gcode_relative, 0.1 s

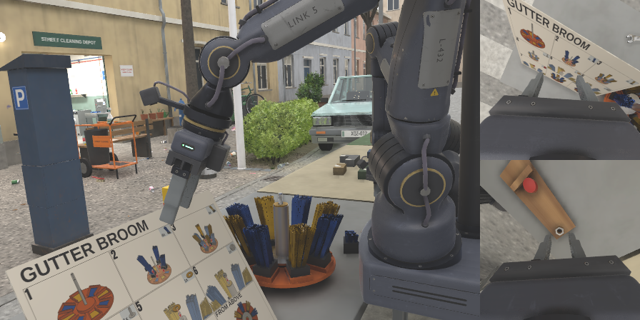R 240 -448 62, 0 0 -100, 85 -53 0, 35. L 346 460 303, 37 15 -92, 37 -93 0, 66. Base. Camera -47 905 473, 52 -84 -18, -85 -52 -6

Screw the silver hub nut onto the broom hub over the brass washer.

T1 G91 G1 X0.2 Y1.4 Z-8.0
